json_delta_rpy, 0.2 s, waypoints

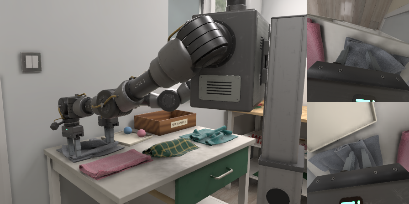R 639 -51 34, -9 2 -100, -96 27 10, 22. L 669 143 24, -13 4 -99, 95 -27 -14, 51. Base. Camera -159 886 410, 50 -85 -15, -86 -51 0

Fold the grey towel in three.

{"right": {"position": {"x": 0.1, "y": 0.0, "z": -4.9}, "rotation": {"roll": -0.5, "pitch": -2.3, "yaw": 0.0}}, "left": {"position": {"x": 0.4, "y": -0.1, "z": -1.5}, "rotation": {"roll": 0.4, "pitch": 0.3, "yaw": 0.1}}}
